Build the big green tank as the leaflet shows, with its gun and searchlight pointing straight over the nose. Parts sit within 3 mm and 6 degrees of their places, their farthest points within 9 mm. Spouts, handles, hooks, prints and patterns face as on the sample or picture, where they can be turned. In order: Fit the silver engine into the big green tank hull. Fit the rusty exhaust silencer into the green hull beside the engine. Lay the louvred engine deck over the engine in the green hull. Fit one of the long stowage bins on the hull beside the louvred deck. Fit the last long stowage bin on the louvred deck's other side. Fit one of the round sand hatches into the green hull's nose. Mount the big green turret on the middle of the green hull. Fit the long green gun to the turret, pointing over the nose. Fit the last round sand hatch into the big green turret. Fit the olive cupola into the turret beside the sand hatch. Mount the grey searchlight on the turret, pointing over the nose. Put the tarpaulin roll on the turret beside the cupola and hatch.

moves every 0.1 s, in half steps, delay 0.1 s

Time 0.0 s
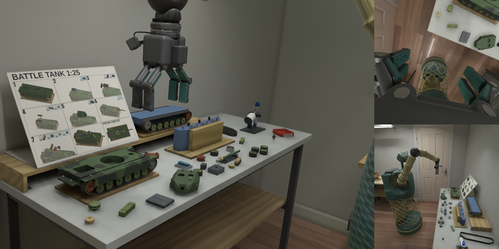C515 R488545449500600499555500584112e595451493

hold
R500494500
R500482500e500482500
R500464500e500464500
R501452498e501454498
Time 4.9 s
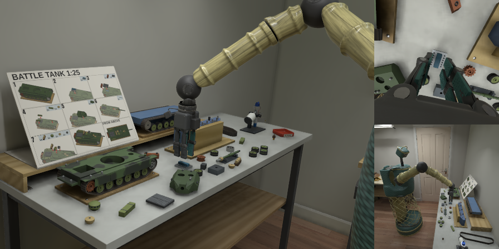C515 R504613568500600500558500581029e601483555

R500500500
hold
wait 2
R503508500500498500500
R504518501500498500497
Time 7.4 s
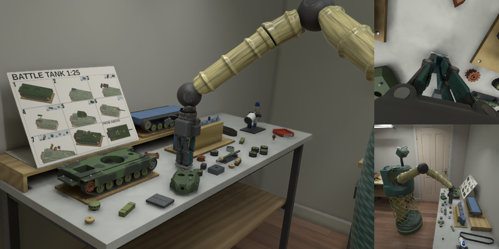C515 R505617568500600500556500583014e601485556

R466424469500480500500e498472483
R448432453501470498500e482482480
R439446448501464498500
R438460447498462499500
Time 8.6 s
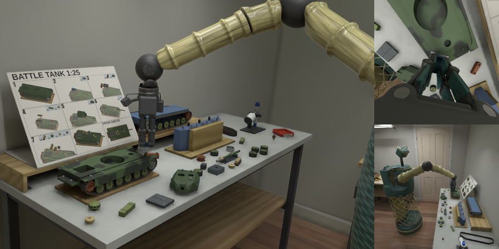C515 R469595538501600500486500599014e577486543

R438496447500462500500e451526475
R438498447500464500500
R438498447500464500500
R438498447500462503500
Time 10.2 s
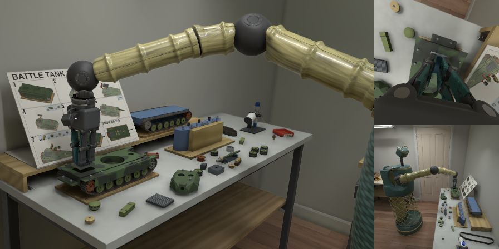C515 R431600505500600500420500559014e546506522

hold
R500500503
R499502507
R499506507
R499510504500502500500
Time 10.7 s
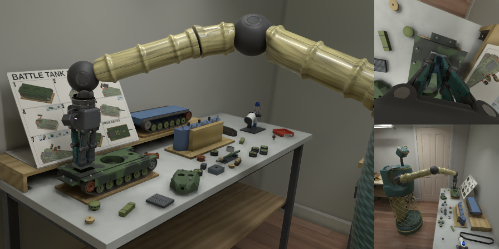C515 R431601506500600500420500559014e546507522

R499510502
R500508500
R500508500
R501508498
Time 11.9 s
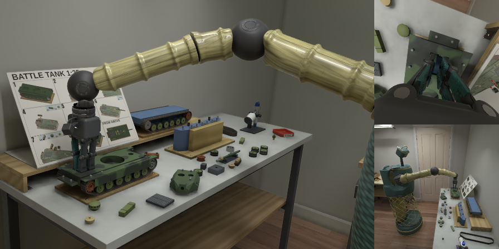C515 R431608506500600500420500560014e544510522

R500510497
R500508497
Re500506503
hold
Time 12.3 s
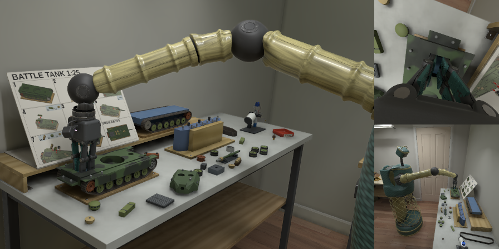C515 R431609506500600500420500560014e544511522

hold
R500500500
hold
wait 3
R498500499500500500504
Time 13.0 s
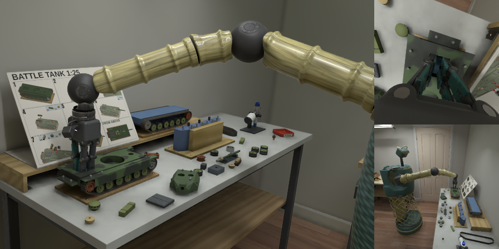C515 R431609506500600500420500560014e544511522

hold
R498496499
R498486499
R502468504500498500503
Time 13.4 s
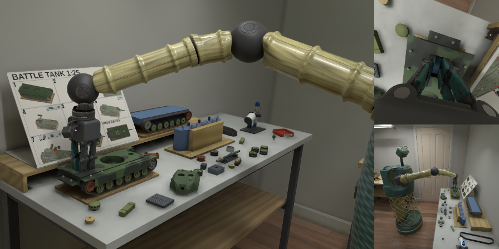C515 R431608506500600500420500560017e544511522

R510446516500494500500
R524440540500488500507
R543462571500480500500e546478551
R552486589500474500506e556490564
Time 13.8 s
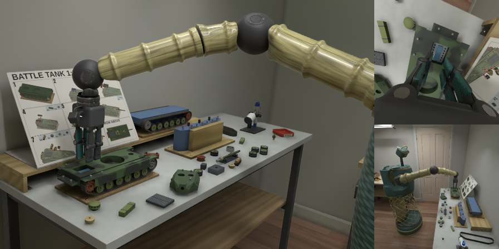C515 R436598515500600500415500553028e551504528

R554498595500472500500e556498564
R553496593501472498507e556500558
R555494591501472498500e557502557
R555494591498472499506e557504554
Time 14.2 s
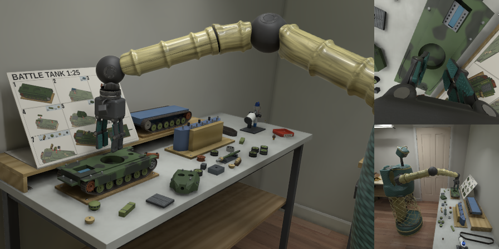C515 R447597535500600500406500534042e563504541

R555496594498472499500e556506551
R555496594500474500506e556506548
R553496593501474498500e554508544
R553498593501472498507
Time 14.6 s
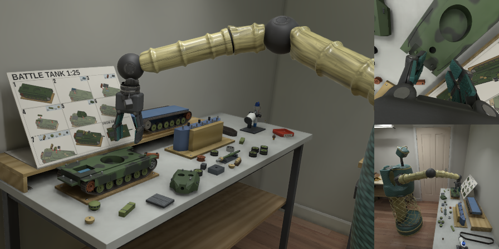C515 R459597556500600500401500514056e576506552

R553500593500472500500
R552514589500474500504
R546540579500478500500e537532533
R536564563501482498500e524544527
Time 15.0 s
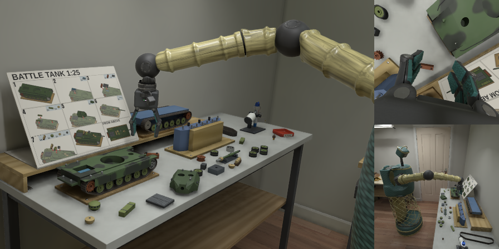C515 R470600575500600500400500494069e586510560

R525574546501486498500e510544519
R514564527500492500500e501536511
R508546509e501524506
R502524501502500501503e499510502
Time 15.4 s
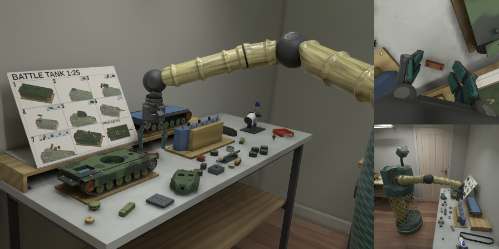C515 R474614582500600499401500487069e587518563

R500510497e499506502
hold
hold
hold
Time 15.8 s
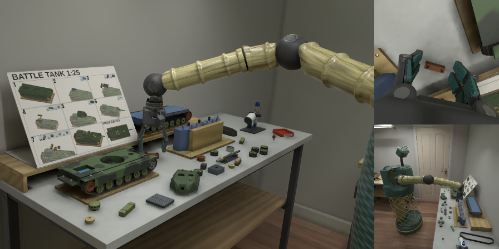C515 R474616582500600500401500487072e587518563

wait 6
R500506497500500500493
R500516497
R501524498
R500526500
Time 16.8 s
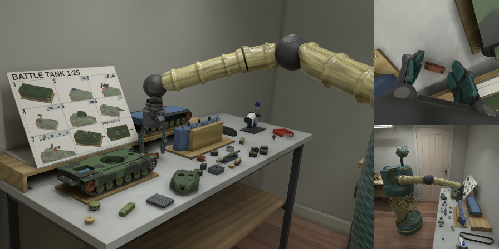C515 R474618582500600500401500487065e587520563

R500524500
R501520498
R501512498
hold
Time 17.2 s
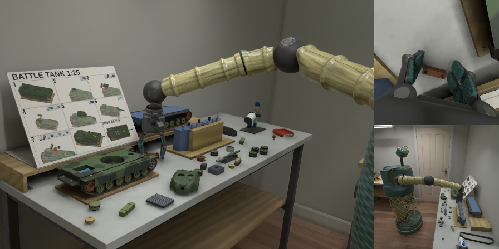C515 R474623582500600500401500487065e586522563

hold
R498498499500500500488
hold
hold
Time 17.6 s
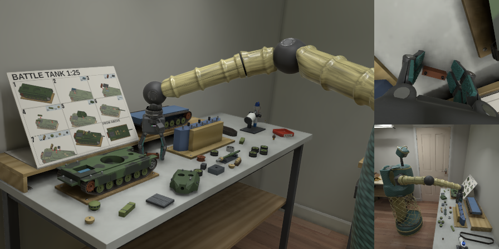C515 R474623582500600500401500487055e586522563

R501500498
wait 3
R500488500
R498474499
R498448496
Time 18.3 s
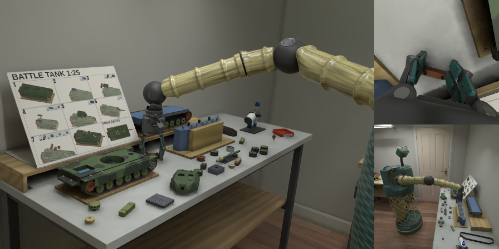C515 R474621582500600500401500487055e586520563

R496428489500502500500e510468498
R486412476500506500500e502460491
R477414458501510498500e490454481
R461428437501514498500e473460473
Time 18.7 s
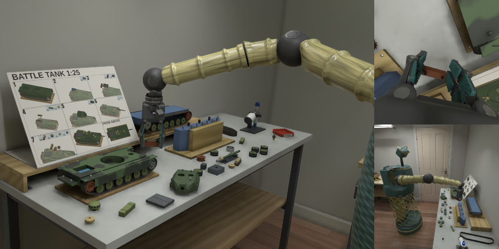C515 R472606578500600500400500490055e586511561

R452454422500518500500
R447478413500522500500
R445494409500522500500
R444498408500522500500e445496460
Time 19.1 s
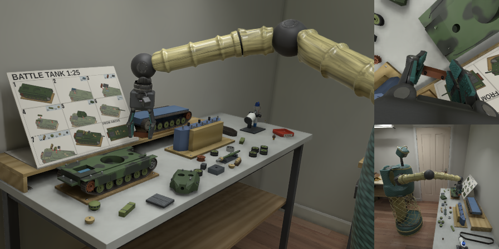C515 R462597561500600500400500505055e577506553

R444498408500522500500e446500459
R444500408499522502500e446498456
R444500408499522502500e444496452
R444500408500522500500e442500448
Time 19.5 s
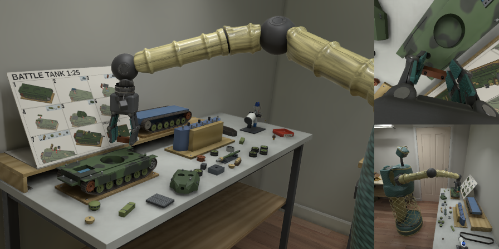C515 R450597541500600500402500521055e565505543

R444500408500522500500e443500443
R445500409500522500500e444502442
R445498409500522500500e446506440
R445500406500522500500
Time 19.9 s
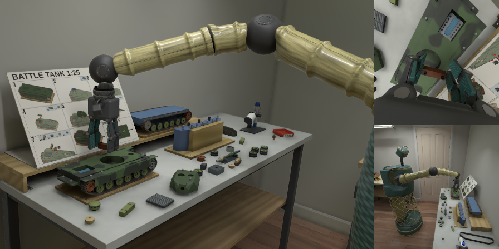C515 R438597521501600500407501537055e552506530

R445500409502522501500
R445500409500522503500
R447502410500522503500e449516433
R452512420500518500500e455528438
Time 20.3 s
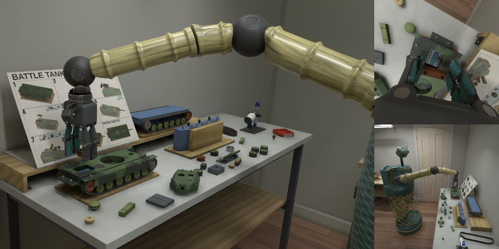C515 R426597501500600500415500552055e540508515

R461522437500514500500
R479528465
R495524491
R502514501
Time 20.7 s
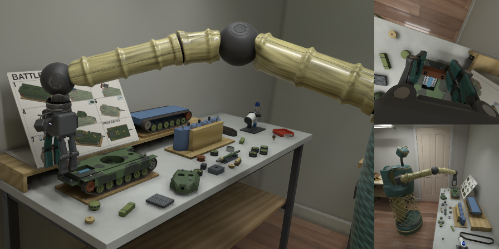C515 R419602490501600500420500560055e535513507

hold
hold
hold
R502498501500502500500
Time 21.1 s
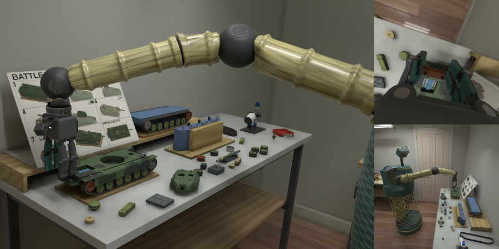C515 R419603490500600500420500559055e535514507

hold
hold
R500502500
R500506500
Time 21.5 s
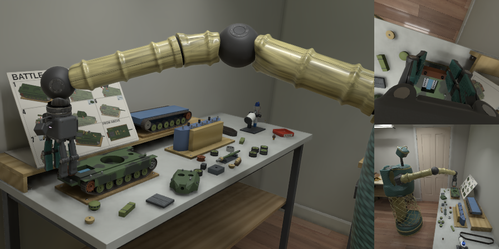C515 R420603490500600500420500560055e535514507

R500516500
R500522500
R500518500
R500508500
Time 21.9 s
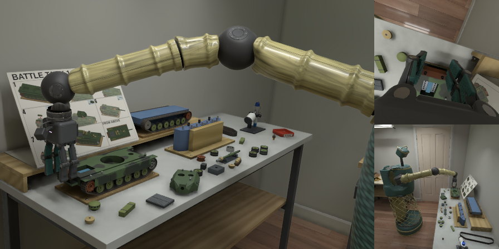C515 R419607491501600500420500560055e534515507

R500504500
R500506500
R500510500
R501512498
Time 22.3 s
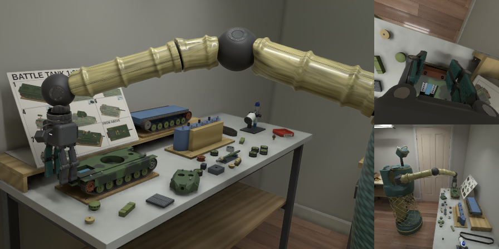C515 R419609491500600500420500560055e534516507

R501510498
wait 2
R501510498
R500514500
hold
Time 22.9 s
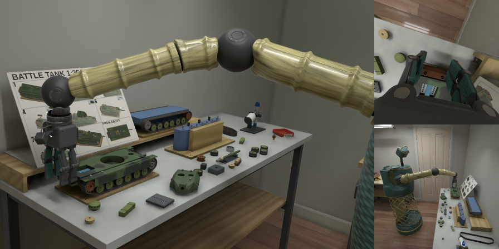C515 R420609491500600500420500560055e534517507

hold
R498508499
R498502499500500500509
hold
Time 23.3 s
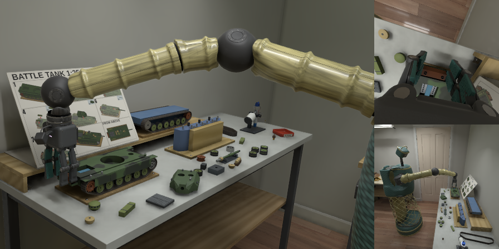C515 R419609491501600500420500560057e534517506

R501500498499500502500
hold
R502496501
R498488499
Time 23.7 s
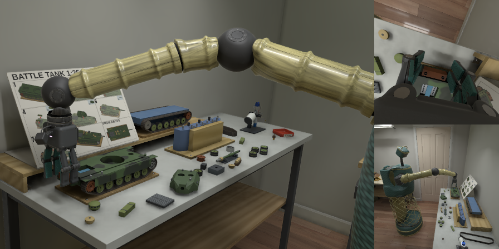C515 R420609491500600500420500560064e534516507

R500474500e503492505
R510454500500506500500
R522444502500512500500
R540460502500524500500
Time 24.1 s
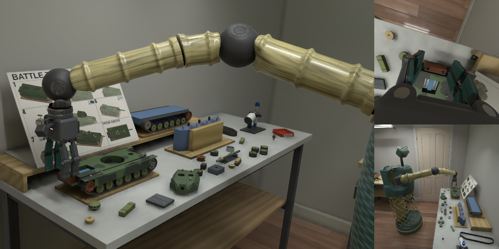C515 R422601491500600500423500563064e537510509

R556486504500534500500
R565500506500538500500
R565500506500538500500e541454536
R564500503498538499500
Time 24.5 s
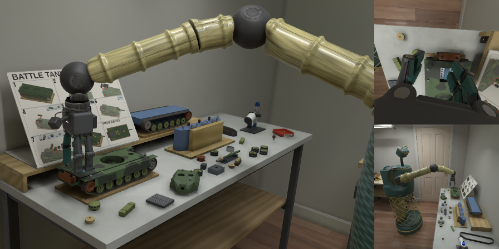C515 R434599492499600501442499582064e545499516

R563500505498538499500
R565500506498538499500
R563498505500538500503
R563498505500538500500
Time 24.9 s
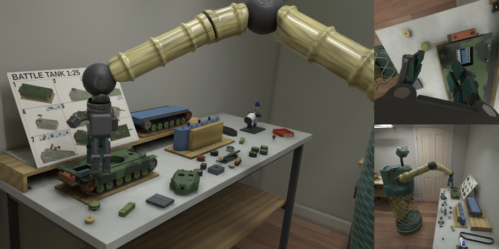C515 R448599493499600500468499595065e554488521

R563500505498538499500e535460513
R563500505498538499500e535464513
R565502506500538497500e535462508
R564508503501536498500
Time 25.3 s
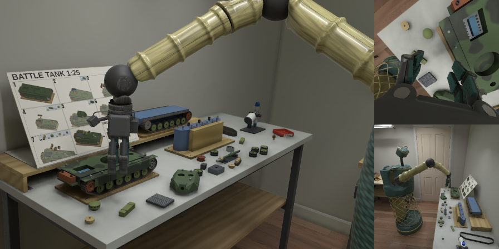C515 R462599494500600500497500600067e562479523

R561518504500536500500
R563524505498538499500
R563524505498538499500
R563526505500538500500e519472495
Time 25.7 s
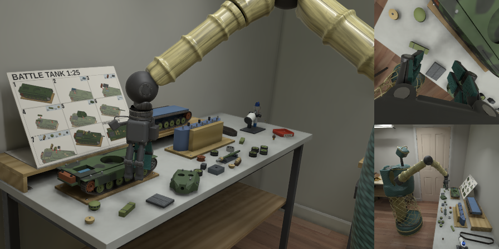C515 R476604495500600500525500597067e567471522

R561528504500538500500e516476493
R556536504501534498500e509482489
R546540504501528498500e499490489
R527536502500516500500e492502494
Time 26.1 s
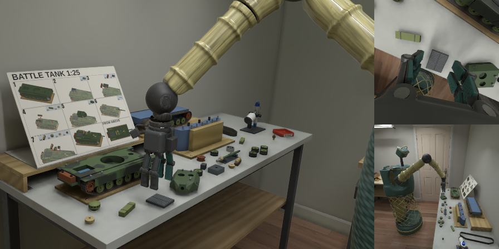C515 R488612496500600500548500587067e569467520

R510528500e490508497
R500516500e491508498
Re494504501
R500500500
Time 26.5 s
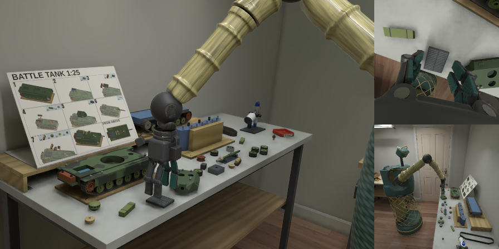C515 R489616496500600500550500586067e568468520

hold
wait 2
R500508497
R501516496
R500524497
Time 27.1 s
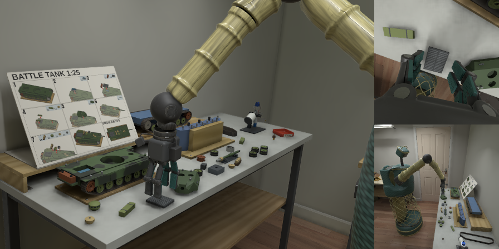C515 R489617496500600500550500586067e567469519

R498526499
R500524500
R500518500
R500510500
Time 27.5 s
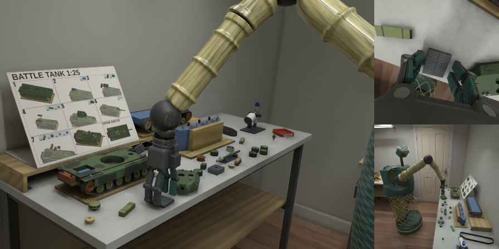C515 R489622496500600500550500586067e564472519

hold
hold
hold
R501500498500500500484
hold
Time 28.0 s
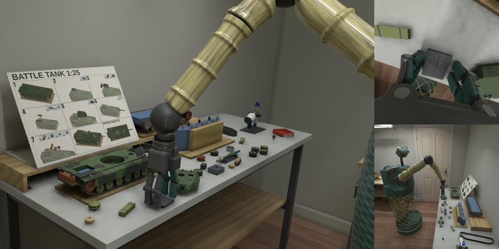C515 R489623496500600500550500586067e563472519

hold
hold
hold
hold
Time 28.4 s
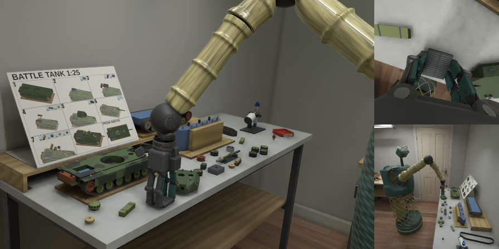C515 R489623496500600500550500586054e563472519

R500486500
R497472500
R492450501500494500500
R480436502498486499500e530486517
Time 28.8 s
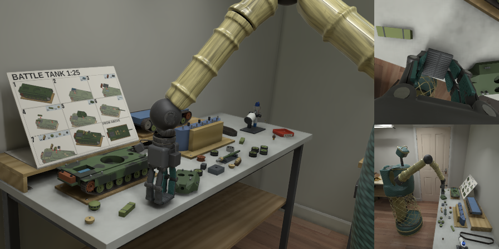C515 R488617496500600500549500587054e566469519

R465436505498474499500e524500525
R454448509500466500500e511514527
R448460509500462500500
R447468508501462498500
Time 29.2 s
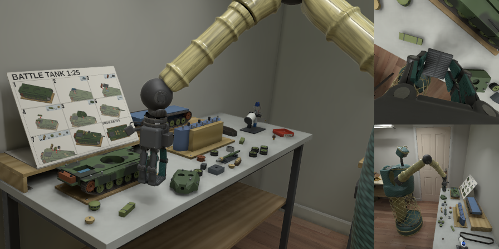C515 R479605498500600500527500596054e569471524

R447474508500462500500
R447478508500462500500
R448482509500464500500
R448486509500464500500e481536510
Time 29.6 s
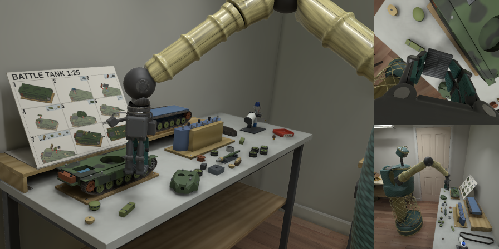C515 R468600500501600500499500600054e566477526

R447488508500462500500e481538510
R448490509502462501500e478536505
R447494508502462501500
R448494507499462502500
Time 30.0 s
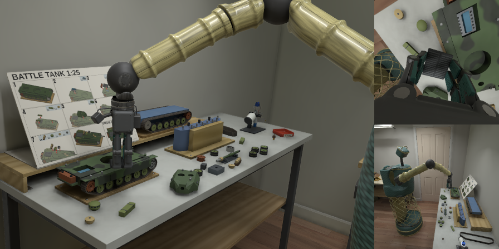C515 R456598502501600500471500596054e561485528

R448498509500462500500
R447498511502464501500
R447498508502464501500
R448496507500462500500
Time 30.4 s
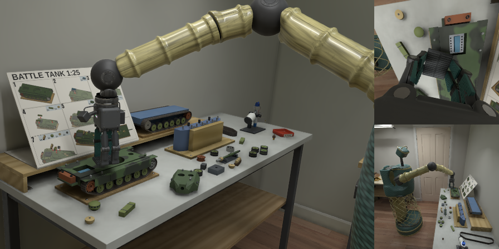C515 R445598504501600500445500584054e554494526

R448498509500462500500e471546492
R450504508499464502500
R452512508500466503500
R461516507502472501500
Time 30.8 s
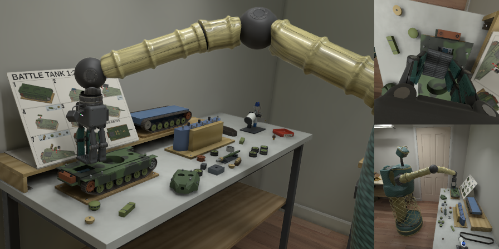C515 R434598506500600500425501566054e548504523

R477522502502484501500
R493524499
R502516501
R502504501500500500500
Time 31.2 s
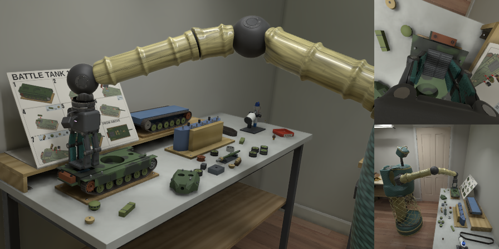C515 R431603506500600500420500560054e545508522

hold
hold
hold
hold
hold
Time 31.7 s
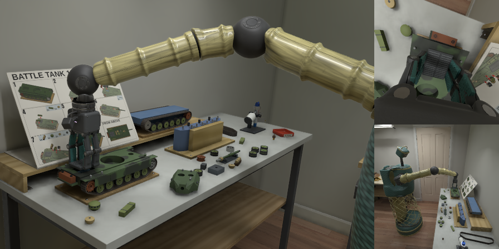C515 R431603506500600500420500560054e545508522

R501504498
R501508498
R500508500
R500506500
R500506500
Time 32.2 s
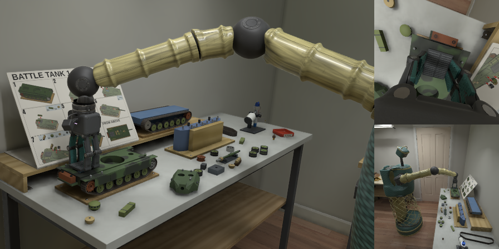C515 R431604506500600500420500560054e545508522

R500506500
R500510500
R501512498
R501510498
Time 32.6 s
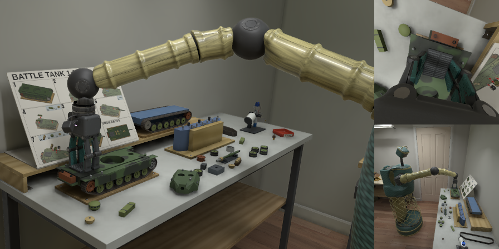C515 R431606506500600500420500560054e545509522

hold
hold
R500512500
hold
